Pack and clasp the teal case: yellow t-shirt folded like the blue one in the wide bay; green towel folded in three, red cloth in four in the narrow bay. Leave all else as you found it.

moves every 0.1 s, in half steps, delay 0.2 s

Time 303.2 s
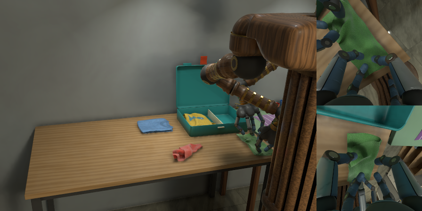C521 R645702666535593487586463466075t500440679i535500679m500534679r465500679e703574680 L651715631488593534595500532019t500522679i535500679m501483679r387500677e569608636

R500514488
R500514490
R500514494
R500516496
R498516496
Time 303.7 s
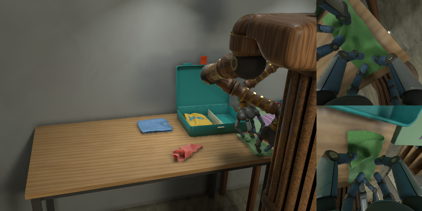C521 R646707664535593487586462466075t500440679i535500679m500534679r465500679e702577680 L651715631488593534595500532019t500522679i535500679m501483679r387500677e569608636

R498512496
R498510498
R496504504
R496502506
R496502510
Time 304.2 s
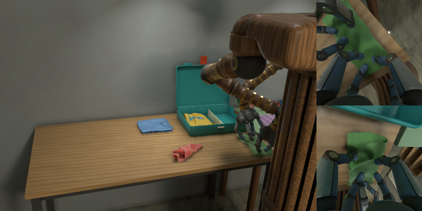C521 R645710664535593487586463466073t500442678i535500679m500534679r465500679e702579680 L651715631488593534595500532019t500522679i535500679m501483679r387500677e569608636

R494500512
R494500510t500497501
R494500510
R494500510
R492500510
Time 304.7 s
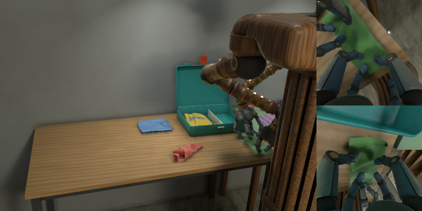C521 R644710668535593487587463466071t500444678i535500679m500534679r465500679e701580680 L651715631488593534595500532019t500522679i535500679m501483679r387500677e569608636

R492500512
R494498512
R494500510
R494500512
R494500512
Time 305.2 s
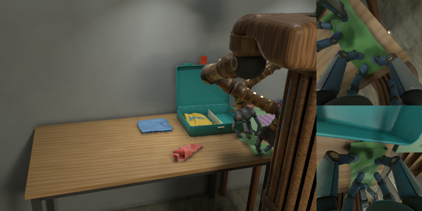C521 R642710670535593487587463466071t500444678i535500679m500534679r465500679e699580680 L651715631488593534595500532019t500522679i535500679m501483679r387500677e569608636

R494500510
R494500510
R494500510
R496500506
hold
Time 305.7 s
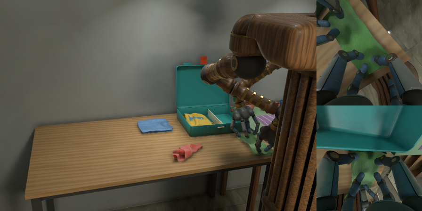C521 R641710673535593487587463466071t500444678i535500679m500534679r465500679e698580680 L651715631488593534595500532019t500522679i535500679m501483679r387500677e569608636

hold
R502486496 L500490496500502500500
R504470494 L500478494500504500500
R504460494 L500468494498506502500
R504460492500498500500 L500462494498508502500
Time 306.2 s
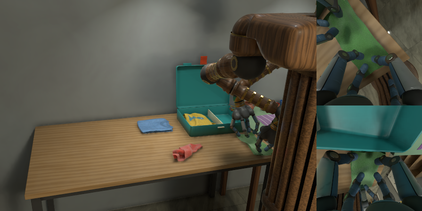C521 R641707673535593487587463466074t500441679i535500679m500534679r465500679e699578680 L651713631489593534595500531019t500522679i535500679m500483679r387500677e569607637

R502466494498492504500 L500464494498510504500
R500472496498484508500 L498472494496512504500
R498476498498476510500 L500478496494516504500
R498476500498474512500 L500484498494518504500
R496478500498472514500 L498486500494520504500
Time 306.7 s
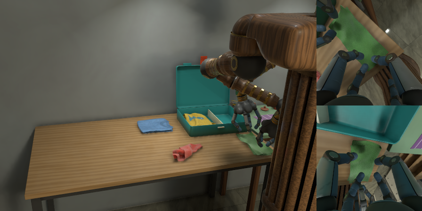C521 R642698673531594490592467477075t500440679i535500679m500534679r465500679e704571680 L652705630490594532598504520019t500522679i535500679m500483679r387500677e568599639

R496480500498470516500 L498486500494522502500
R496484500498468516500 L498488498492522502500
R498486502498468516500 L498490498492524504500
R498490502496470516500 L498490498492524504500
R498492502496470514500 L498490498492522504500
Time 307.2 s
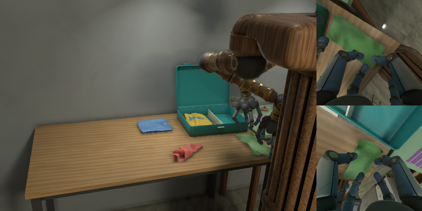C521 R641694674519598495598481506075t500440679i535500679m500534679r465500679e713566679 L652701630493596527600508498019t500522679i535500679m500483679r387500677e567592641

R498494502498468510500 L498492500492522504500
R498494500500466508500 L498494500494524504500
R498496500500466506500 L496494500494524504500
R498496502500466504500 L496494498492522504500
R498496502500466504500 L498494500492522504500
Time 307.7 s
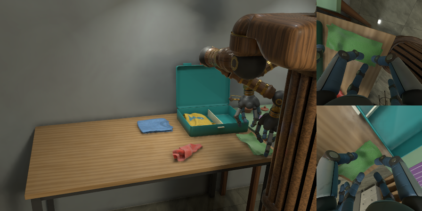C521 R640693675511599497592491537075t500440679i535500679m500534679r465500679e718564679 L651700630495597522596511475019t500522679i535500679m500483679r387500677e566585642

R498496502500466506500 L498496500492522504500
R498498502500466506500 L498498498492522502500
R500498502500466504500 L498498500494522502500
R500496502500466504500 L498500500494524502500
R498496502500466504500 L498500500494524502500
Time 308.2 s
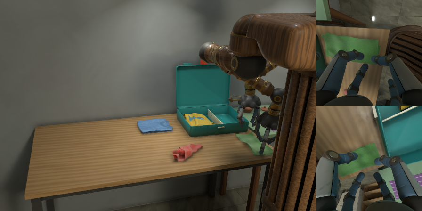C521 R640692676507600500573495568075t500440679i535500679m500534679r465500679e720562678 L651699630496599515587511452019t500522679i535500679m500483679r387500677e566580643

R498498502498466504500 L496498500494524500500
R498498502498466504500 L496498500494524500500
R498498502500466506500 L496502500494524500500
R498498500500466506500 L498502502494524500500
R500498500500466504500 L496502502496522500500
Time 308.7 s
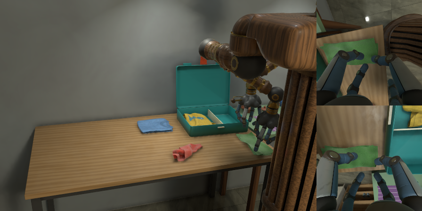C521 R639692677503600500549499587075t500440679i535500679m500534679r465500679e722561678 L651699631498599511575508434019t500522679i535500679m500483679r387500677e565576643

R498498500500466504500 L496502502496522500500
R498498500500466502500 L494504504494524500500
R498498500500466500500 L496504506494524500500
R498500500500466500500 L496504506494524500500
R498500500500466500500 L496504504494524502500
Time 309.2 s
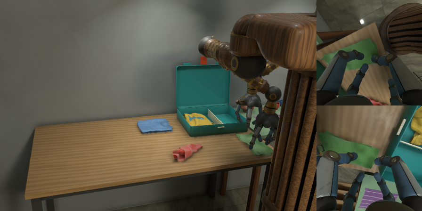C521 R639692678500600500518500598075t500440679i535500679m500534679r465500679e723560677 L650701632500600506558505419019t500522679i535500679m500483679r387500677e564573643

R498500500500466500500 L496506506496522502500
R498500500500470500500 L498506506496520500500
R498502500500474500500 L496506506496518500500
R498502500500476500500 L496506506498516500500
R498500498500480500500 L496510506498514500500
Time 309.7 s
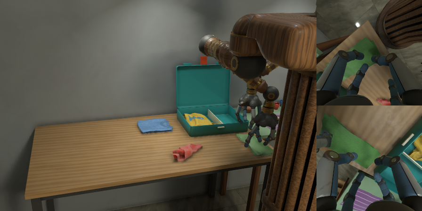C521 R639692679500600500487500599075t500440679i535500679m500534679r465500679e722559678 L649703634500600501540501408019t500522679i535500679m500483679r387500677e565572643

R500500498502482500500 L496514508500512500500
R500500498502486500500 L496516508500510500500
R498498498500490500500 L498512506500508500500
R498498498 L498506502
hold
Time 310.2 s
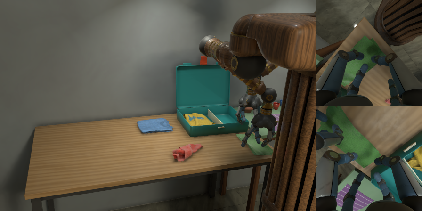C521 R639693679500600500472500596075t500440679i535500679m500534679r465500679e721558678 L648706637500600500529500404019t500522679i535500679m500483679r387500677e566573643

hold
hold
Lt500509498i508500500m500505500r506500502
Li512500502r510500503
Lt500511499i513500502r510500503
Lt500516501i513500502r508500502
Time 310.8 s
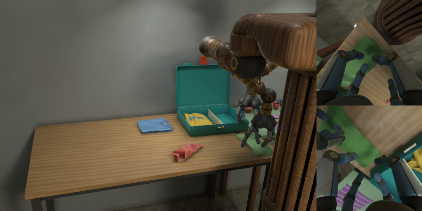C521 R639693679500600500471500596075t500440679i535500679m500534679r465500679e721558678 L648707637500600500529500404023t500528677i541500679m500486679r392500679e566574643

Lt500517502i512500501r507500501
Lt500514501i512500500r506500500
Lt500507501i512500500r505500500
Li512500500r505500500
Li512500499r506500500
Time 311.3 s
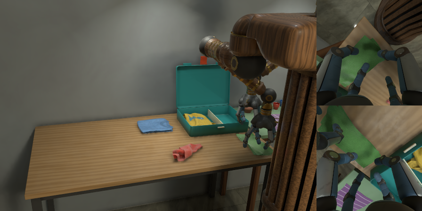C521 R639693679500600500471500596075t500440679i535500679m500534679r465500679e721558678 L648707637500600500529500404041t500549679i559500681m500488679r403500681e566574643

Li512500499r506500500
Li512500498r506500500
Li510500499r506500499
Lr505500499
R498498498 L498502500r505500499
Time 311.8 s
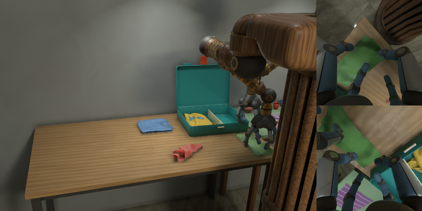C521 R639693679500600500471500596075t500440679i535500679m500534679r465500679e721558678 L648707637500600500529500404042t500550679i577500679m500488679r412500680e566574643

R498498500 L498506502r506500499
R498498502 L496510504
R498498502 L496512506
R498500502 L496512506498500498500
R496500502 L498512504
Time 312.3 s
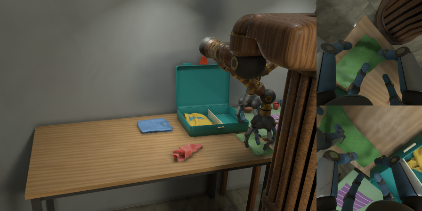C521 R639693680500600500471500596075t500440679i535500679m500534679r465500679e721558678 L648709638500600500529500404042t500550679i579500679m500488679r420500679e566575643

L498514502
R498498500 L498514500500500500500
R498498502 L500514498
R498498502 L500514496
R498498500 L498512498
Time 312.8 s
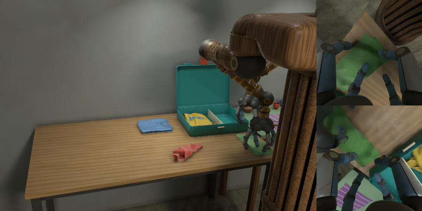C521 R638693681500600500472500596075t500440679i535500679m500534679r465500679e721559678 L648713639500600499529499404042t500550679i579500679m500488679r420500679e566578643

R498498500 L498508498
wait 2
R500498498
hold
Lt500487500
Lt500487501
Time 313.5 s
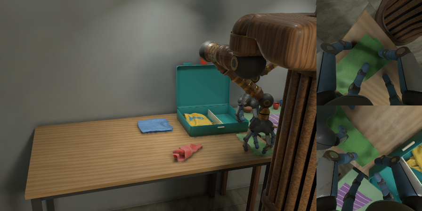C521 R638693681500600500471500596075t500440679i535500679m500534679r465500679e721559678 L648715639501600499529499404041t500550679i579500679m500488679r420500679e566580643

Lt500486500
Lt500489499
hold
hold
hold
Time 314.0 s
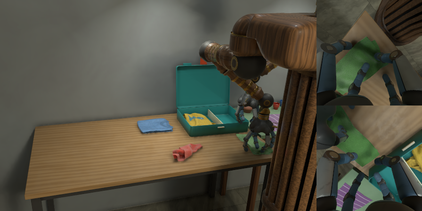C521 R638693681500600500471500596075t500440679i535500679m500534679r465500679e721559678 L648715639501600499529498404023t500531679i579500679m500488679r420500679e566580643

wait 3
Lt500490501
hold
Lt500490501
Lt500493499
hold
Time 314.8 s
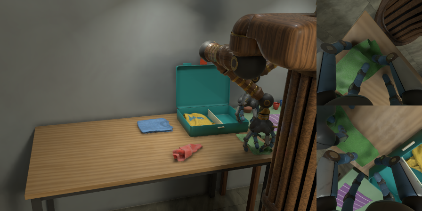C521 R638693681500600500471500596075t500440679i535500679m500534679r465500679e721559678 L648715639501600499529499404013t500521680i579500679m500488679r420500679e566580643

hold
hold
L498500498t500499500
hold
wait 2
Lt500510499
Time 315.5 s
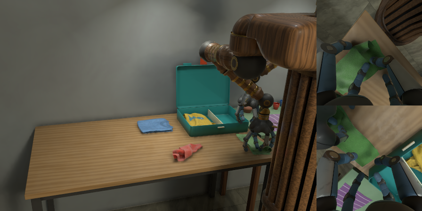C521 R638693681500600500471500596075t500440679i535500679m500534679r465500679e721559678 L648715639501600499529499404007t500515679i579500679m500489679r420500679e566580643

hold
Lt500510499
Lt500510498
Lt500512500
Lt500515501
Lt500518502
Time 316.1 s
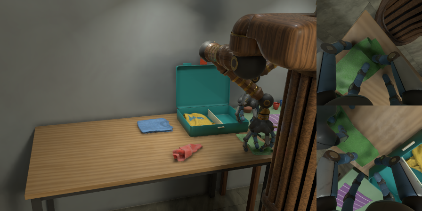C521 R638693681500600500471500596075t500440679i535500679m500534679r465500679e721559678 L648715639501600499529499404020t500529677i579500679m500489678r420500679e566580643

Lt500516502
hold
Lt500505500
hold
hold
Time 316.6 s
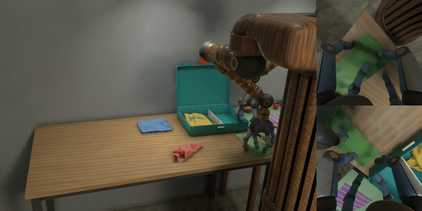C521 R638693681500600500471500596075t500440679i535500679m500534679r465500679e721559678 L648715639501600499529499404042t500551679i579500679m500489678r420500679e566580643

hold
L498486496500496500500
R498498496500504498500 L498470494502492500500
R496498496500508498500 L498464494504490500500
R496500496500510500500 L496466492502486500500
R496500494500514500500 L496470492504480500500
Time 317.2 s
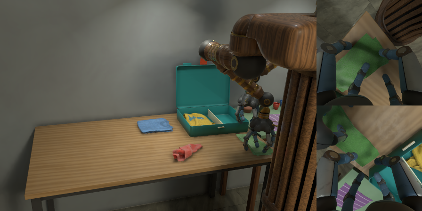C521 R638693681500600500474500597075t500440679i535500679m500534679r465500679e720559678 L648710639501600500534500406044t500552679i579500679m500489679r420500679e565576643

R496500494502516500500 L496476490506476500500
R496500494502516500500 L496482488506474500500
R496500492500518500500 L496484486506472500500
R494500492500518500500 L496484486506470500500
R494500492500518500500 L496486486508468500500
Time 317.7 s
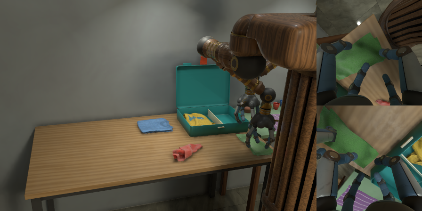C521 R637693680500600500487500599075t500440679i535500679m500534679r465500679e720560678 L647704637500600504552504415044t500552679i579500679m500488679r420500679e562574642

R494500492500518500500 L496488486508470498500
R496500492500518500500 L496490486508470498500
R496500494500518500500 L496492488506470500500
R494500494500518500500 L496494490506470500500
R494500494500518500500 L496496492508470500500
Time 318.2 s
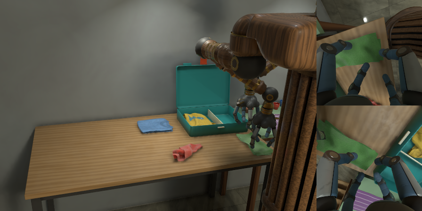C521 R636694679500600500505500600075t500440679i535500679m500534679r465500679e720561678 L646701634499599511575508434044t500552679i579500679m500488679r420500679e561576642

R494500492500518500500 L494498492508470500500
R494500492500518500500 L494498492508470496500
R494500492502518500500 L494498494508470494500
R494500494502518500500 L494500492510472492500
R494500494500518500500 L494502492510472492500
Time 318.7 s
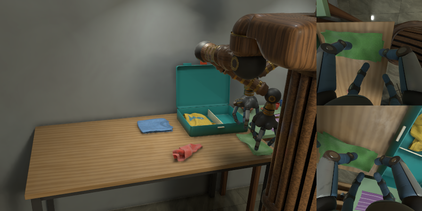C521 R635694678500600500523500597075t500440679i535500679m500534679r465500679e719562678 L645700632496599517591510460044t500552679i579500679m500488679r420500679e559582641

R496500494500518500500 L494504494510472492500
R496500492500518500500 L494504494510472492500
R496500492500518500500 L494504494510472492500
R494500492500518500500 L496506494510470492500
R494500492500518500500 L494508496510470494500
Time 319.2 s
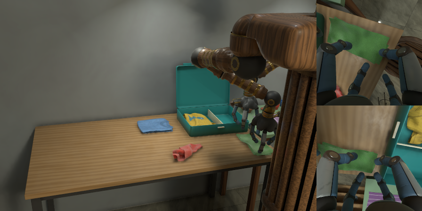C521 R634695676500600500540500592075t500440679i535500679m500534679r465500679e719564679 L644701631497597525599506487044t500552679i579500679m500488679r420500679e555590639

R494500494500518500500 L494510494508472494500
R496500494500516500500 L496510494508474492500
R496500494500514500500 L496510496508476492500
R496500494500514500500 L496508496508480494500
R496500496500512500500 L496508496506484496500
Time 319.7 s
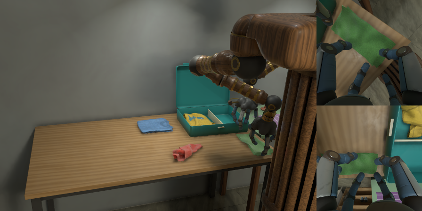C521 R633695675500600500556500583075t500440679i535500679m500534679r465500679e719566679 L643704631496595532599498517044t500552679i579500679m500488679r420500679e553600635

R498498496502508500500 L498506496504488498500
R498498496502506500500 L498504498504490498500
L498502498
hold
hold
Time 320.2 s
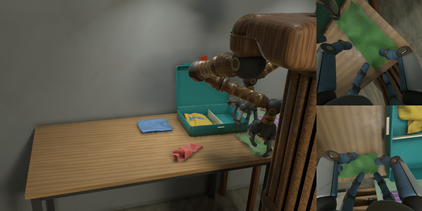C521 R632695674500600501562500579075t500440679i535500679m500534679r465500679e718566679 L642706631495593536596495528044t500552679i579500679m500488679r420500679e553605634

Lt500487500i490500500m500493501r489500500
Lt500491504
Lt500491504m500493501r489500500
Lt500490503m500493501r492500500
Lt500490502m500493500r493500500
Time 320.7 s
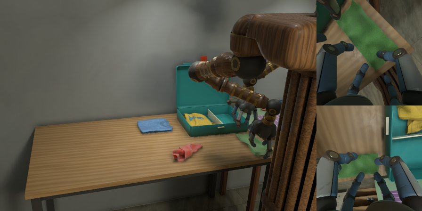C521 R632695675500600501562500579075t500440679i535500679m500534679r465500679e718566679 L642706631495593536596495528041t500543682i571500679m500482679r410500679e553605634

Lt500490502m500493500r493500500
Lt500487499m500493500r493500499
Lt500483497m500493500r493500499
Lt500483495m500493500r494500499
Lm500493499r495500500
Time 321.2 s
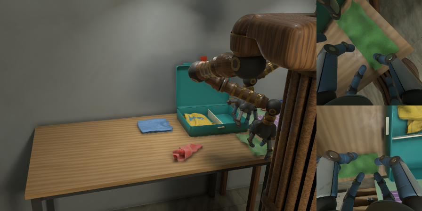C521 R632695675500600501562500579075t500440679i535500679m500534679r465500679e718566679 L642706631495593536596495528029t500520682i570500679m500472679r398500679e553605634

Lm500493499r495500500
Lm500493499r495500499
Lm500491500r494500499
L500502498m500491501r494500498
L500506500r495500499
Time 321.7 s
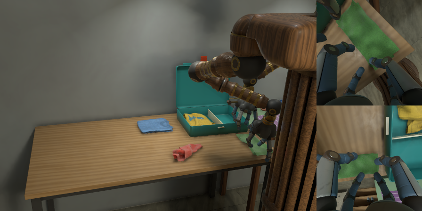C521 R632695675500600501562500579075t500440679i535500679m500534679r465500679e718566679 L642706631495593536596495528031t500512679i570500679m500462678r390500678e553605634

L500512502500498502500
L500514502500498504500
L500514502
L500514500500500502500
L500516500500500502500
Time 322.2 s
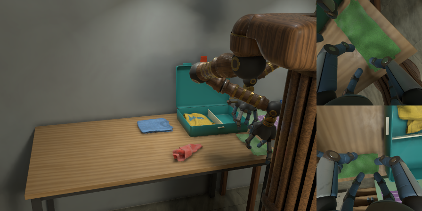C521 R632695675500600501562500579075t500440679i535500679m500534679r465500679e718566679 L642709632493593535596497529037t500512679i570500679m500456679r385500677e555606634

L500516498500500502500
L498514498
L498514498
L498512498
L500508498
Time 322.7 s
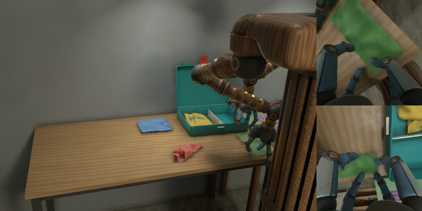C521 R632695675500600501562500579075t500440679i535500679m500534679r465500679e718566679 L642714632491593535596498529037t500512679i570500679m500456679r385500677e556609633

L500504498
hold
Lm499499499
Lm498498499
Lm499508501
Lm500507501
Lm500507501
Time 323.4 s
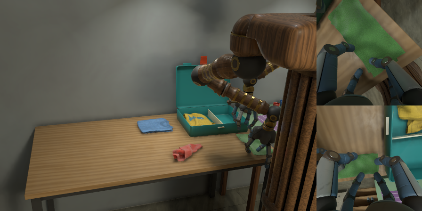C521 R632695675500600501562500579075t500440679i535500679m500534679r465500679e718566679 L642715632491593535596498529035t500512679i570500679m500458679r385500677e557609633

Lm500507501
Lm499507501
Lm498507501
Lm497507501
Lm496507500
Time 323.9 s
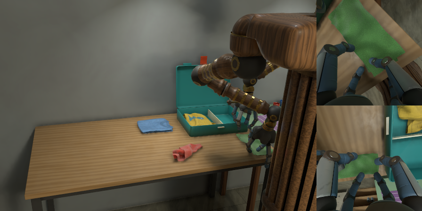C521 R632695674500600501562500579075t500440679i535500679m500534679r465500679e718566679 L642715632491593535596499529026t500512679i570500679m501466681r385500677e557609633

Lm495507500
Lm494507500
Lm493507500
Lm493507500
Lm493507499
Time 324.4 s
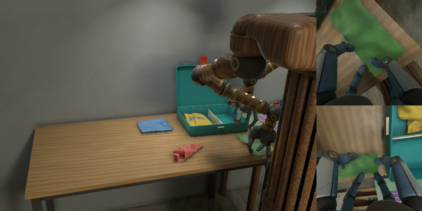C521 R632695674500600501562500579075t500440679i535500679m500534679r465500679e718566679 L642715632490593535596499529018t500512679i570500679m500474681r385500677e557609633

Lm494509498
L500502498498500504500m496511496
L502500498498498508500m498512495
L502500498498498506500m502509495
Lm504499499
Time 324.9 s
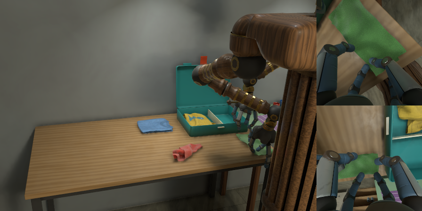C521 R632695675500600500562500579075t500440679i535500679m500534679r465500679e718566679 L642715632487593534596502529005t500512679i570500679m495487678r385500677e559609634

L498500498m504494502
Lm502492503
hold
hold
hold
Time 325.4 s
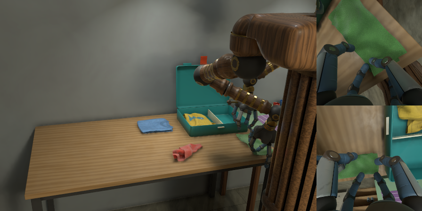C521 R632695674500600501562500579075t500440679i535500679m500534679r465500679e718566679 L642715632486593533596503529008t500512679i570500679m500484678r385500677e560609634

hold
Lm500505500
hold
Lm500504500
hold
hold
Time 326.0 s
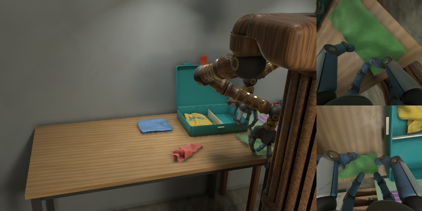C521 R632695674500600501562500579075t500440679i535500679m500534679r465500679e718566679 L642715632487593533596503529005t500512679i570500679m500487679r385500677e560609634

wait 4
Lm500493501
hold
Lm500493501
Lm500493500
Lm500493500
Lm500493500
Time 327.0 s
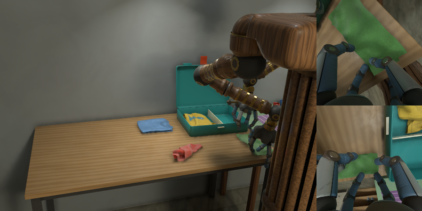C521 R632695675500600501562500579075t500440679i535500679m500534679r465500679e718566679 L642715632486593533596503529012t500512679i570500679m500480679r385500677e560609634

Lm500493500
Lm500493500
Lm500493499
Lm500494500
hold
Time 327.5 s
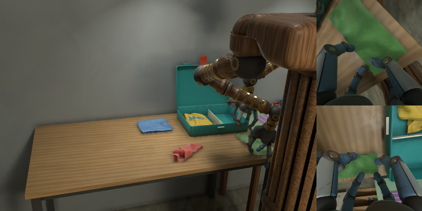C521 R632695675500600501562500579075t500440679i535500679m500534679r465500679e718566679 L642715632486593533596503529023t500512679i570500679m500470679r385500677e560609634

hold
L498494498
L498488498502500498500m500499500
L500484500502500496500
L502484502502502496500
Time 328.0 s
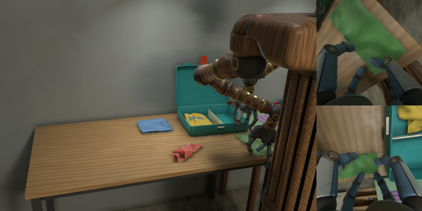C521 R632695675500600500562500579075t500440679i535500679m500534679r465500679e718566679 L642713632487593534596502529027t500512679i570500679m500466679r385500677e559609634

L504484502500502496500
L504484502
L506488504
L508490504
hold
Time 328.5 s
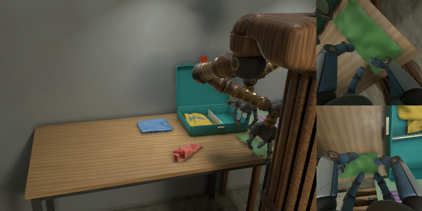C521 R632695674500600501562500579075t500440679i535500679m500534679r465500679e718566679 L644710633490593534596500529027t500512679i570500679m500465679r385500677e558606635

hold
hold
Lm500493499
hold
Lm500492499
Lm500490501
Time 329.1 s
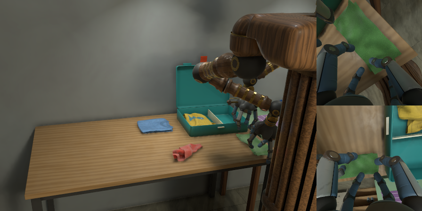C521 R632695674500600501562500579075t500440679i535500679m500534679r465500679e718566679 L644709634490593534596500529031t500512679i570500679m500461678r385500677e558606635

Lm500489501
Lm500488501
Lm500490500
hold
hold
